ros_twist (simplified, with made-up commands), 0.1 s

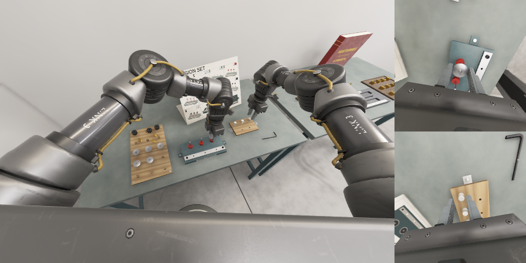R 677 -308 57, 0 0 -100, -94 -33 0, 29. L 514 -68 69, 0 0 -100, -94 -33 0, 36. Base. Camera 123 2 643, 59 2 -81, 3 -100 0

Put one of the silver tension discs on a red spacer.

right_twist: {linear: {x: 0.000, y: 0.000, z: 0.000}, angular: {x: 0.00, y: 0.00, z: 0.00}}
right_gripper: {position: 0.029}
left_twist: {linear: {x: 0.004, y: 0.003, z: -0.003}, angular: {x: 0.00, y: 0.00, z: 0.00}}
left_gripper: {position: 0.000}
cmd_vel: {linear: {x: 0.000, y: 0.000}, angular: {z: 0.00}}
